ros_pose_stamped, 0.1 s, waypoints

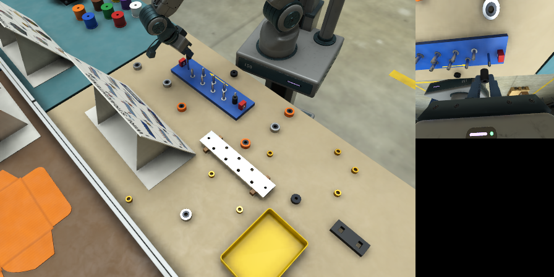R 336 -241 113, -48 14 -87, -24 -97 -2, 18. Base. Camera 1035 323 883, -45 -32 -83, -53 85 -4
pose: {position: {x: 0.3362, y: -0.2408, z: 0.1134}, orientation: {x: -0.959, y: 0.116, z: 0.256, w: 0.042}}
gripper: {position: 0.0177}
base: {forward: 0.0000, left: 0.0000, turn_left: 0.000}

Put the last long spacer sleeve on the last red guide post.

pose: {position: {x: 0.3322, y: -0.2529, z: 0.1049}, orientation: {x: -0.959, y: 0.116, z: 0.256, w: 0.039}}
gripper: {position: 0.0000}
base: {forward: 0.0001, left: 0.0000, turn_left: 0.001}
